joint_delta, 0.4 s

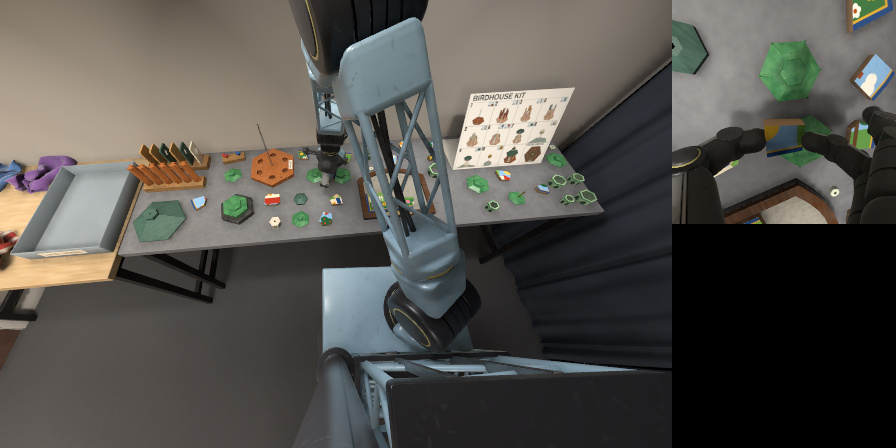R joints -39 32 -20 122 28 17 14, 619 209 57, 20 3 -98, 93 -31 18, 38, tips 0 -31 158, 30 100 173, 0 30 161, -30 101 173. Torso joints 473. Base. Head -2 63. Camera 4 202 804, 45 -1 -89, -3 -100 0

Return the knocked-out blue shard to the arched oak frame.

R369527351492455569850485t500503499i500500500m500494498r500500500 E501500
